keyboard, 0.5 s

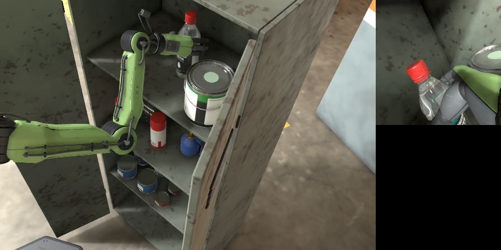R 52 789 984, 30 49 82, 94 -2 -34, 96, tips 15 -13 123, 21 106 124, 4 106 126, -12 107 122. Camera 1338, 5 78 62, 100 -6 0

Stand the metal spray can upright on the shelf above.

> a12 r24 s36 k7 q3 l13
